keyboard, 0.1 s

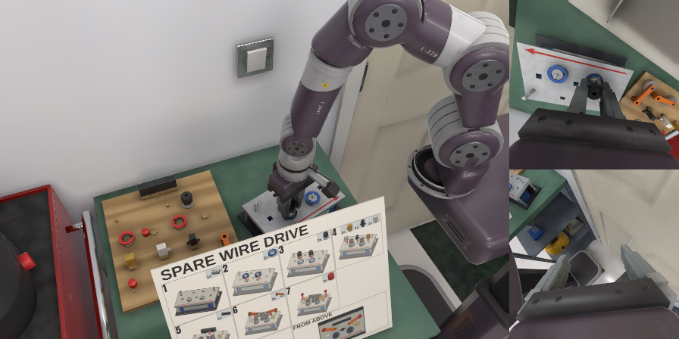R 679 696 861, -66 74 9, 23 9 97, 94. L 79 781 537, 0 100 -1, -77 -1 -64, 26. Base. Camera 884, 0 77 63, 100 0 0

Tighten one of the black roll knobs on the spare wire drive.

L> e6 x25
